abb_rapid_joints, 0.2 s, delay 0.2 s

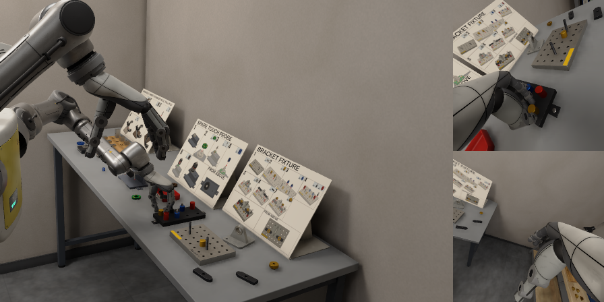R joints 14 110 35 103 -72 95 -153, 399 -395 541, 0 0 -100, 100 0 0, 104, tips 9 -10 133, 25 112 135, 7 113 135, -11 113 131. L joints 31 87 -63 120 38 -32 53, 552 415 40, 0 0 -100, -96 26 0, 15, tips 16 -34 135, 25 -67 136, 6 -62 136, -11 -44 71. Torso joints 768. Base. Camera 380 -1227 815, 23 92 -31, 97 -22 7
T_ROB_R: MoveAbsJ [13.7,109.7,34.6,103.2,-72.1,95.4,-152.9], vmax, fine, tool0;
T_ROB_R: g_MoveTo 103.7;
T_ROB_R: Set_thumb [8.8,-10.0,133.1];
T_ROB_R: Set_index [24.9,112.3,134.9];
T_ROB_R: Set_middle [6.5,112.7,135.3];
T_ROB_R: Set_ring [-11.4,113.1,131.3];
T_ROB_L: MoveAbsJ [30.5,87.0,-62.5,119.5,37.8,-32.5,53.2], vmax, fine, tool0;
T_ROB_L: g_MoveTo 14.6;
T_ROB_L: Set_thumb [15.7,-33.9,134.8];
T_ROB_L: Set_index [25.4,-67.2,135.6];
T_ROB_L: Set_middle [6.3,-62.1,135.6];
T_ROB_L: Set_ring [-10.7,-43.6,71.3];
Set_torso [768.1];
Set_base [0.0,0.0,0.0];

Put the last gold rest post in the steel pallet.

T_ROB_R: MoveAbsJ [13.7,109.6,34.6,103.2,-72.2,95.5,-152.9], vmax, fine, tool0;
T_ROB_L: MoveAbsJ [31.3,87.9,-62.5,120.4,39.0,-32.9,52.9], vmax, fine, tool0;
T_ROB_L: g_MoveTo 0.0;
T_ROB_L: Set_thumb [16.7,-44.5,131.7];
T_ROB_L: Set_index [25.2,-61.3,134.5];
T_ROB_L: Set_middle [6.4,-58.8,133.7];
T_ROB_L: Set_ring [-10.7,-43.6,68.3];
